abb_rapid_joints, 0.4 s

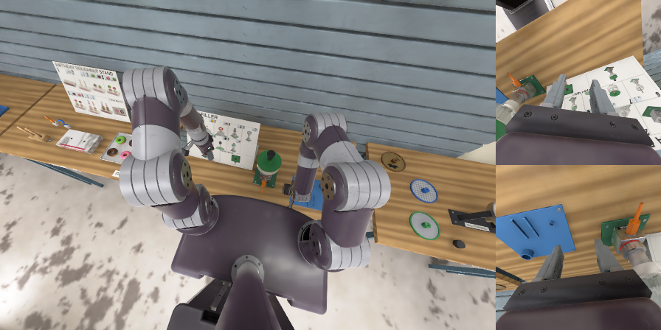R joints -17 39 50 116 8 -46 10, 307 -137 878, 36 0 -93, -1 100 0, 60. L joints 20 5 55 97 0 23 -55, 347 295 1001, -1 0 -100, 56 83 -1, 46. Torso joints 832. Base. Camera 3 15 1687, 43 10 -90, 23 -97 0
T_ROB_R: MoveAbsJ [-17.1,38.9,50.4,116.3,8.1,-46.1,9.8], vmax, fine, tool0;
T_ROB_R: g_MoveTo 60.0;
T_ROB_L: MoveAbsJ [20.4,5.4,55.0,97.0,0.3,22.9,-54.5], vmax, fine, tool0;
T_ROB_L: g_MoveTo 46.1;
Set_torso [832.3];
Set_base [0.0,0.0,0.0];

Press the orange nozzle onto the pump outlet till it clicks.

T_ROB_R: MoveAbsJ [-9.7,39.3,48.3,119.0,4.5,-46.6,5.8], vmax, fine, tool0;
T_ROB_L: MoveAbsJ [20.4,4.9,56.0,96.2,0.2,23.1,-54.3], vmax, fine, tool0;
Set_torso [833.3];
Set_base [-0.1,0.0,0.0];
